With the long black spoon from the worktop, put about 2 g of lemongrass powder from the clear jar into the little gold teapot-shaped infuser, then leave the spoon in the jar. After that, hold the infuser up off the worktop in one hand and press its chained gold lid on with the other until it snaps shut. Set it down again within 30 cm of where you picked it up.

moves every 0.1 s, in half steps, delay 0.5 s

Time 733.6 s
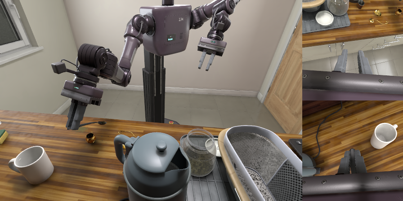C533 R437580335469577444412499547010e458586443 L557567414462576447411485542022e625492511

R483508508e497502506
R491502505498502500500
hold
R501498504500500500500
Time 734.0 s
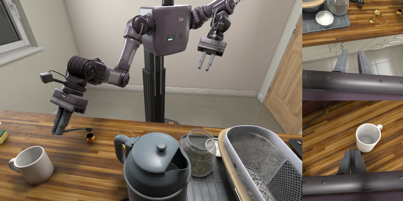C533 R423587339464574443415499553010e455590449 L556567414462576447411485542022e625492511

hold
hold
hold
hold
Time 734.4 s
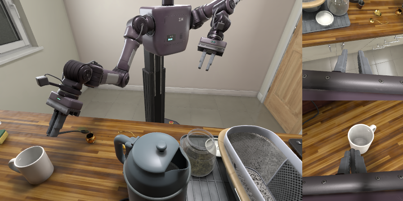C533 R419589340463573443416500554010e455590450 L557567414462576447411485542022e625492511

hold
R501496504498500502500
R501498506496500503500
R503502508493500505500
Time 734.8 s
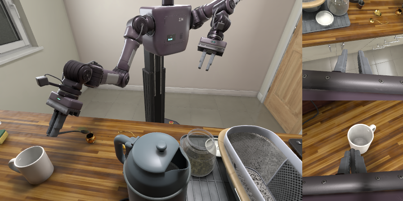C533 R419589340463573443416500554010e455590450 L557567414462576447411485542022e625492511

R505502509491498507500
R508500513489498509500
R510498515485500510500
R510492517480500514500
